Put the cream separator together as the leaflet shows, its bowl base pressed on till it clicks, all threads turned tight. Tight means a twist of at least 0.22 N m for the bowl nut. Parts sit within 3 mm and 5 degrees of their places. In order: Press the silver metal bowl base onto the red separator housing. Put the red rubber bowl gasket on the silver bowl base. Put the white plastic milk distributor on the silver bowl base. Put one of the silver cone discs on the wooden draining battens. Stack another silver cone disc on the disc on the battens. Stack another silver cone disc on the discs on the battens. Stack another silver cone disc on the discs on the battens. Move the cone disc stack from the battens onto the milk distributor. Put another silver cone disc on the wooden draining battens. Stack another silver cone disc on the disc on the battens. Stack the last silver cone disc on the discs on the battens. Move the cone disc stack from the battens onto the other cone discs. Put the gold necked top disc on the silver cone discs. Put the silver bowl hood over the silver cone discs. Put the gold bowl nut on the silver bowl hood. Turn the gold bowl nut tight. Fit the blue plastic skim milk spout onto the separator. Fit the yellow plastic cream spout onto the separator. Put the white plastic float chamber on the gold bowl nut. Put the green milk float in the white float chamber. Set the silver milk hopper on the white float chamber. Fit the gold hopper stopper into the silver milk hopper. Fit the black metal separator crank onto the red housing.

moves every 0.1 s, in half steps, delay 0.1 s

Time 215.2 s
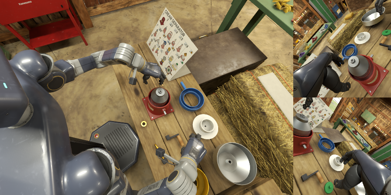C567 R546661261513598515560480578055t515512624i524581626m506582625r490540566l478539559e487674200 L508655340504600502400504496060t515491624i523416626m507416625r490460566l479461559e432654376

R431522547493464505500t500507500i500495500m500498500r500500498l501500499 L425508576504480493500e411534506
R433530545493466505500t500501500i500499500r500501500l501500500 L425510576502480494500e410536495
R430540545493466505500t500507499i500496499m500495499r500500499l501500499 L424510574502482494500
R430550545493466502500t500498500i500502500m501500500r500500501l500500501e470524527 L424508574502482494500
R431556544493466502500t500498500i500502500m500501500 L427508574502482494500
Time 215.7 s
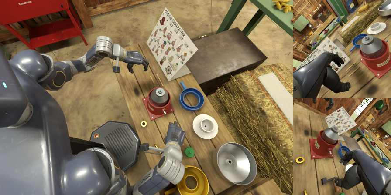C567 R527669274504599511532488594047t515516624i524578625m506578625r490540565l479539559e485678205 L488657361510599505403511477060t515491624i523416626m507416625r490460566l479461559e407665375

R435562542493468502500 L427508574502482494500
R439568540493470502500e445520527 L427508574504482495500
R441570539494470500500e459504496 L427508574504482495500
R442572537496472499500e491482455 L427508574502480494500
R443576533494474500500e526466433 L425510573502480494500
